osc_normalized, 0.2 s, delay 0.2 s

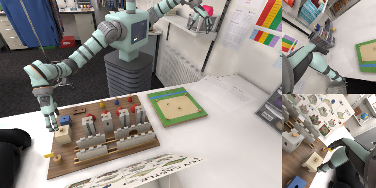R 183 -739 1099, 0 0 -100, 81 -59 0, 72, tips 13 -2 105, 18 82 106, 4 84 105. L 468 -6 1354, 0 0 -100, -100 0 0, 81, tips 13 10 103, 18 -89 104, 3 -90 105. Base. Camera 666 -845 1567, -42 64 -65, 82 58 4

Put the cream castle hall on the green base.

[-0.003, 0.000, -0.096, 0.000, 0.000, 0.000, -0.84, 0.000, -0.042, -0.006, 0.000, 0.023, -0.005, 0.000, 0.008, 0.000, 0.000, 0.000, 0.000, 0.000, 0.000, 0.000, -1.00, 0.000, 0.000, 0.000, 0.000, 0.000, 0.000, 0.000, 0.000, 0.000, 0.000, 0.000, 0.000]
